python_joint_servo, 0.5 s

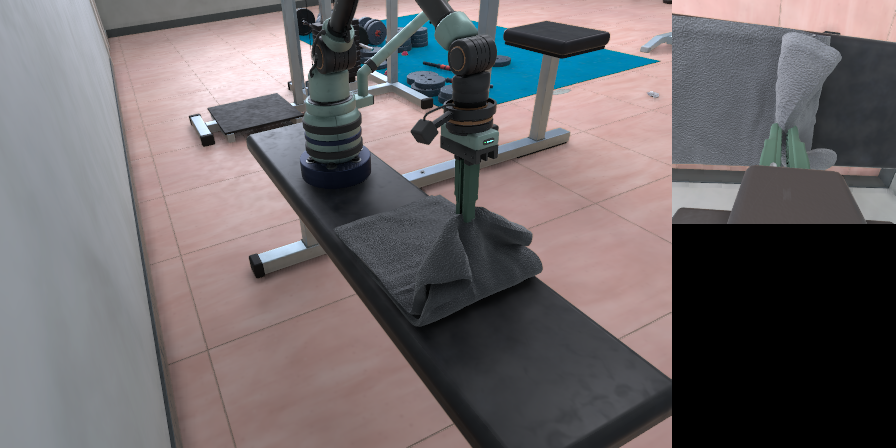R joints 4 31 90 55 -89, 478 -33 593, 7 0 -100, 99 -8 7, 5. Camera 911 -482 989, -74 38 -56, 50 86 -8
arm.servo_j([0.070, 0.536, 1.573, 0.967, -1.556])
arm.gripper.move(0.005)

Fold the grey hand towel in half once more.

arm.servo_j([0.066, 0.360, 1.795, 0.945, -1.553])
arm.gripper.move(0.004)
